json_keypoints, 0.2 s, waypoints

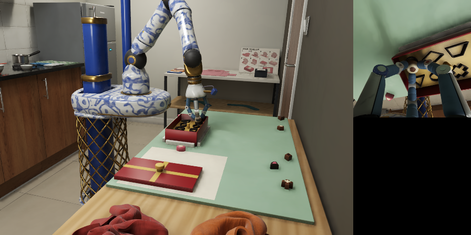R 428 -173 71, 13 5 -99, -76 -64 -13, 23, tips 0 -18 146, 18 11 146, -17 10 146. Base. Camera 670 -1343 424, -27 92 -29, 96 28 2
{"arm": {"points": [413.0, -178.9, 190.0, 444.6, -158.8, 74.0, 411.8, -186.5, 68.3], "thumb": [0.0, -18.4, 146.4], "index": [17.5, 10.5, 145.8], "middle": [-17.5, 10.0, 146.0]}, "base": [0.0, 0.0, 0.000]}

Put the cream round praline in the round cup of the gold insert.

{"arm": {"points": [416.9, -177.8, 190.1, 440.7, -162.5, 72.6, 418.7, -180.9, 69.2], "thumb": [0.0, -16.3, 145.6], "index": [15.1, 8.4, 144.6], "middle": [-14.4, 8.0, 144.7]}, "base": [0.0, 0.7, 0.000]}
